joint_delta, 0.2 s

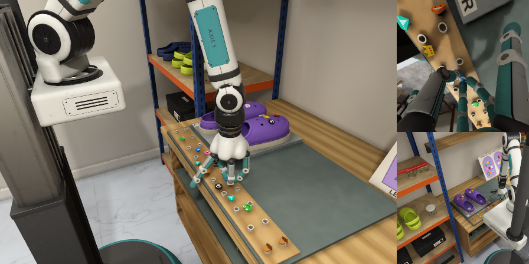R joints 35 42 123 0 15 44, 396 -235 42, 0 0 -100, 20 -98 0, 14, tips 0 -14 147, 105 -34 136, 9 12 147, -9 12 147, -102 -33 138. Torso joints 824. Base. Camera 84 -767 541, 34 80 -49, 91 -41 -5

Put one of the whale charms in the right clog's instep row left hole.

R497474509500517494486t500504498i500500499m497497498r503496498l500500500 B500500500
